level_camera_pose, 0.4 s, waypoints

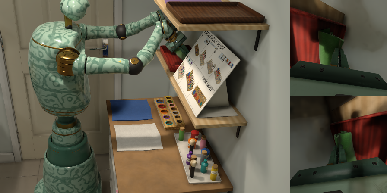R 260 668 1747, 71 69 13, -68 72 -10, 4. L 237 661 1914, 71 69 12, 68 -72 9, 4. Base. Camera 1896, 2 48 88, 100 -4 0
R565667687571569513432572490004 L559665729571569512568428509004 B500500500

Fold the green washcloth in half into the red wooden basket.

R562670686563577512424564488002 L556669728562578512577437512001
